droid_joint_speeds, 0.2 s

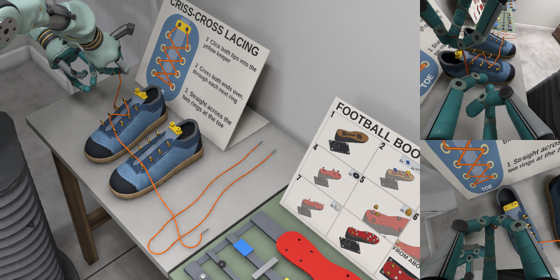R joints 146 -9 -142 94 -45 29 -2, 539 99 186, 44 26 -86, -42 -78 -46, 0, tips 0 -7 145, 7 5 146, -6 3 144. L joints 83 68 -80 130 -90 38 -77, 447 127 140, 34 -82 -47, -65 -56 50, 21, tips 0 -28 100, 12 -7 146, -12 -7 146. Torso joints 203. Base. Camera 304 -1015 1000, 29 66 -70, 91 -41 0

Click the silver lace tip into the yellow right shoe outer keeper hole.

[-0.17, 0.02, 0.16, -0.28, -0.38, 0.63, 0.57, 1.00, 0.000, 0.000, 0.000, 0.000, 0.000, 0.000, 0.000, 0.000, 0.000, 0.00, 0.00, 0.00, 0.00, 0.00, 0.00, 0.00, 0.85, 0.000, 0.000, 0.000, 0.000, 0.000, 0.000, 0.000, 0.000, 0.000, 0.000, 0.000, 0.000, 0.00]
